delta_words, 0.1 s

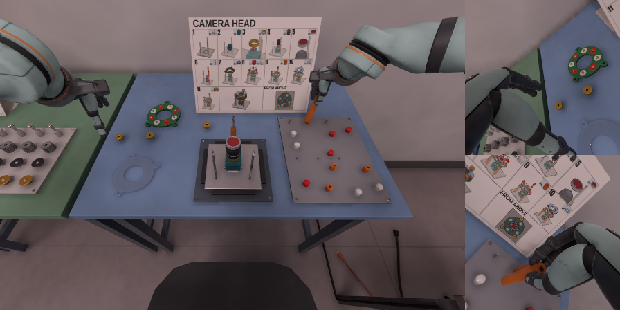R 234 350 438, 0 100 0, 9 0 100, 8, tips 13 27 104, 20 46 105, 5 49 105. L -285 302 315, 0 100 0, 34 0 -94, 81, tips 13 10 103, 18 -89 104, 3 -90 105. Base. Head 0 48. Camera 508, 0 82 58, 100 0 0

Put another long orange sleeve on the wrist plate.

R left 45 up 15 near 28 tipaway 0 close 8t500509497i499496498m501495497 L right 0 E500500
